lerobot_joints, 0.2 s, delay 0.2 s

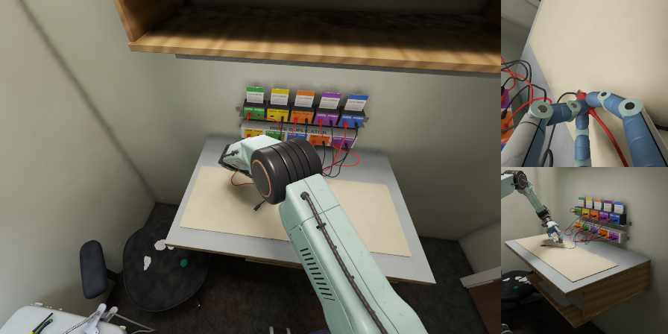R joints -34 63 69 -47 79 -37, 525 157 878, 8 -77 -64, -6 64 -77, 3, tips 0 -3 141, 12 3 145, -13 4 144. Torso joints 306. Base. Head 8 50. Camera 46 221 1554, 64 9 -77, 14 -99 0
{"j1.pos": -33.5, "j2.pos": 62.7, "j3.pos": 69.1, "j4.pos": -46.8, "j5.pos": 79.0, "j6.pos": -37.1, "grip.pos": 2, "thumb_x.pos": 0.0, "thumb_y.pos": -2.6, "thumb_z.pos": 141.0, "index_x.pos": 12.5, "index_y.pos": 3.0, "index_z.pos": 144.6, "middle_x.pos": -13.1, "middle_y.pos": 3.7, "middle_z.pos": 144.5, "t1.pos": 306.1, "forward.pos": 0.0, "left.pos": 0.0, "turn_left.pos": 0.0, "pan.pos": 8.1, "tilt.pos": 49.9}

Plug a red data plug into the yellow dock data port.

{"j1.pos": -35.8, "j2.pos": 55.5, "j3.pos": 78.8, "j4.pos": -52.6, "j5.pos": 72.4, "j6.pos": -40.8, "grip.pos": 2, "thumb_x.pos": 0.0, "thumb_y.pos": 2.4, "thumb_z.pos": 137.9, "index_x.pos": -13.5, "index_y.pos": -3.7, "index_z.pos": 128.7, "middle_x.pos": 11.9, "middle_y.pos": -2.0, "middle_z.pos": 129.5, "t1.pos": 306.2, "forward.pos": 0.0, "left.pos": -0.1, "turn_left.pos": 0.0, "pan.pos": 8.1, "tilt.pos": 49.9}
